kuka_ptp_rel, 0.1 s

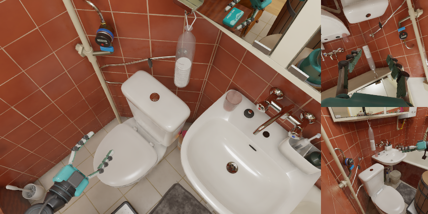R joints -72 -29 112 -69 54 -70, 516 284 1108, 90 33 -29, -14 84 52, 78. Camera 524 -7 1838, 28 32 -90, 74 -67 -1

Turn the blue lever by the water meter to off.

PTP_REL {A1 1.94, A2 3.85, A3 3.61, A4 0.05, A5 -3.47, A6 3.18}
GRIP(68.8)
